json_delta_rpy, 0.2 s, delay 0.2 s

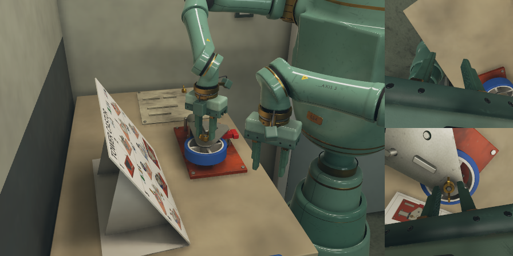R 453 -117 99, 0 -1 -100, -48 88 -1, 32. L 449 156 144, -1 0 -100, 54 -84 0, 49. Base. Camera 938 689 625, -42 -77 -47, -88 48 0

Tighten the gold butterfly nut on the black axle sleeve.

{"right": {"position": {"x": 0.4, "y": -0.1, "z": 0.0}, "rotation": {"roll": 0.0, "pitch": 0.0, "yaw": 0.1}}}
